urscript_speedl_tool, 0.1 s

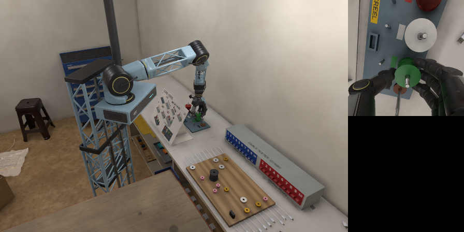R 172 1086 1739, -1 100 0, 78 1 62, 43, tips 0 -31 176, 30 25 177, 0 35 178, -30 23 177. Base. Camera 1156, -1 53 85, 100 2 0

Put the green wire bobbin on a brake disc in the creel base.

speedl(in_tool([0.004, -0.004, 0.003, 0.00, 0.00, 0.00]), a=5)
rq_move(208)
set_thumb([0.000, -0.037, 0.012])
set_index([0.000, 0.000, 0.000])
set_middle([0.000, 0.053, 0.018])
set_ring([0.000, 0.000, 0.000])
set_base([0.000, 0.000, 0.00])
